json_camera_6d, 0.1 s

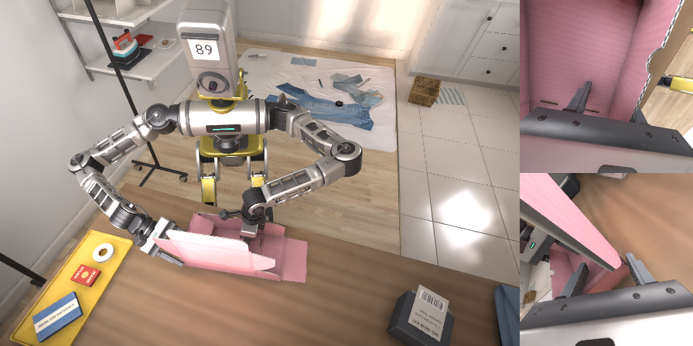R -224 239 832, 81 55 22, -51 84 -19, 68. L -41 209 919, -13 63 76, 14 -75 64, 53. Base. Camera 850, 0 -65 -76
{"right": {"position": [-0.224, 0.239, 0.832], "rotation": [0.287, -0.040, -0.957, -0.514, 0.837, -0.189], "gripper": 0.068}, "left": {"position": [-0.041, 0.209, 0.919], "rotation": [-0.982, -0.189, -0.009, 0.139, -0.752, 0.644], "gripper": 0.053}, "base": [0.000, 0.000, 0.000]}

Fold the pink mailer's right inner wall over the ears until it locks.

{"right": {"position": [-0.228, 0.244, 0.835], "rotation": [0.258, 0.048, -0.965, -0.591, 0.798, -0.118], "gripper": 0.067}, "left": {"position": [-0.039, 0.218, 0.933], "rotation": [-0.982, -0.186, -0.013, 0.140, -0.780, 0.610], "gripper": 0.054}, "base": [0.000, 0.000, 0.000]}
